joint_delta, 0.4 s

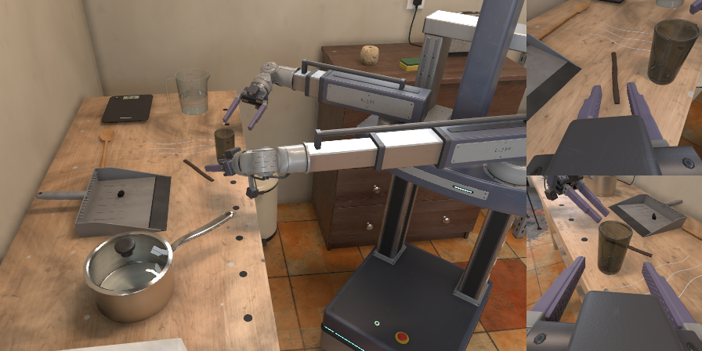R joints 82 32 32 69 -93 -95, 330 -590 95, 92 17 -36, 21 -98 7, 80. L joints -42 144 152 57 -62 -73, 528 -508 67, -15 -86 -48, -99 17 0, 35. Torso joints 573. Camera 1253 237 757, -64 -51 -58, -62 79 0

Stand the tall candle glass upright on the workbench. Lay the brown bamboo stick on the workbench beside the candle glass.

done
